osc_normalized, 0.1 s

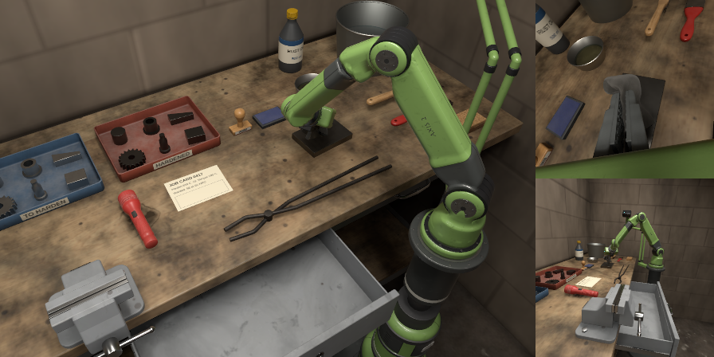R 337 -295 993, -16 -78 -61, -98 21 -2, 6. Camera 240 698 1772, 17 -67 -72, -97 -24 0

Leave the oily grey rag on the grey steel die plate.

[-0.002, -0.005, -0.070, -0.010, 0.008, -0.012, 0.88]
